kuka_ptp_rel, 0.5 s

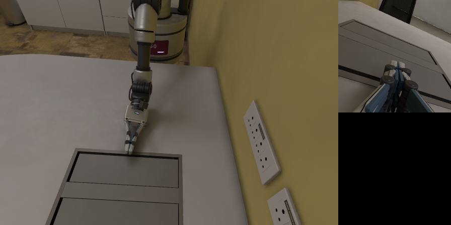R joints 3 80 75 2 -50 169, 805 -43 30, 96 -7 -26, -3 -98 17, 0. Torso joints 17. Camera 1171 64 650, -66 4 -75, -3 100 7

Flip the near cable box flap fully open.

PTP_REL {A1 -0.04, A2 2.28, A3 -5.94, A4 0.19, A5 3.80, A6 -0.23}
